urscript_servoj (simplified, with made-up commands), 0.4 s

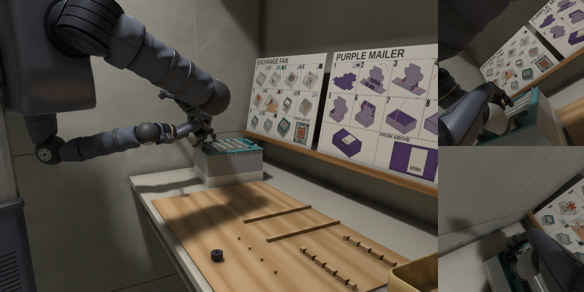R joints 59 11 -76 85 25 -77 65, 583 41 939, 1 0 -100, 99 11 1, 8, tips 0 38 121, 26 59 125, 7 63 126, -10 41 58, -21 40 53. L joints 6 2 -47 99 -56 -36 60, 524 -82 945, 70 -21 -69, -66 19 -73, 11, tips 16 -29 124, 15 -66 125, 6 -44 74, -10 -40 66, -21 -40 59. Torso joints 785. Base. Camera -275 -886 1189, 71 67 -22, 69 -73 -3
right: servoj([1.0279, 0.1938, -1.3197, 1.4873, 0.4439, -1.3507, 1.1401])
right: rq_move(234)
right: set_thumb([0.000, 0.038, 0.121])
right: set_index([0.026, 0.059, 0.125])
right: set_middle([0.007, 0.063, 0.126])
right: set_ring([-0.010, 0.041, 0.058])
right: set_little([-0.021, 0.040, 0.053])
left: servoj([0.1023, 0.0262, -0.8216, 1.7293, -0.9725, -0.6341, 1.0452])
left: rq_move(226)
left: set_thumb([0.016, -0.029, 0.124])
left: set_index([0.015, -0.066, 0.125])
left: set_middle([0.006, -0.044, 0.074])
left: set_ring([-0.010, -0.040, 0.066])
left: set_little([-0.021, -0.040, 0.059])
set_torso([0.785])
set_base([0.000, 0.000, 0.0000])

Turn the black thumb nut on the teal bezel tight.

right: servoj([1.0629, 0.2589, -1.3447, 1.4972, 0.5819, -1.1796, 0.9102])
right: rq_move(165)
right: set_thumb([0.020, 0.021, 0.124])
right: set_index([0.023, 0.071, 0.125])
right: set_middle([0.007, 0.069, 0.126])
right: set_ring([-0.010, 0.040, 0.065])
right: set_little([-0.021, 0.039, 0.059])
left: servoj([0.1017, 0.0269, -0.8189, 1.7104, -0.9788, -0.6289, 1.0538])
left: rq_move(175)
left: set_thumb([0.013, -0.010, 0.126])
left: set_ring([-0.010, -0.040, 0.065])
set_base([0.000, 0.000, -0.0009])
